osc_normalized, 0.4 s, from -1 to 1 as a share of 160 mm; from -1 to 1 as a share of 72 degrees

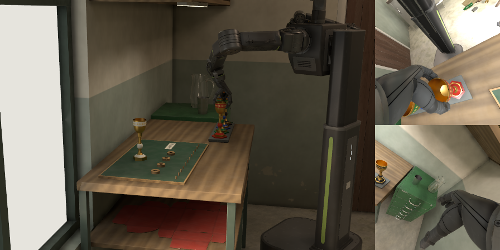R 441 -340 1185, 0 0 -100, 97 26 0, 81, tips 13 -10 103, 18 89 104, 3 90 105, -11 90 102, -24 88 86. L 392 298 942, 23 25 -94, 62 70 34, 50, tips 13 -8 104, 20 -71 105, 5 -71 105, -9 -36 47, -18 -35 43. Base. Camera -1011 2184 1394, 63 -74 -23, -76 -65 1

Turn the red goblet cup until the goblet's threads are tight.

[0.000, 0.000, 0.000, 0.000, 0.000, 0.000, -1.00, 0.000, 0.000, 0.000, 0.000, 0.000, 0.000, 0.000, 0.000, 0.000, 0.000, 0.000, 0.000, 0.000, 0.000, 0.000, -0.001, -0.005, 0.005, -0.004, 0.004, -0.351, -0.24, 0.006, 0.064, 0.000, 0.006, -0.037, 0.001, -0.002, -0.041, 0.006, 0.000, 0.000, 0.000, 0.000, 0.000, 0.000, 0.000, 0.000, 0.000]
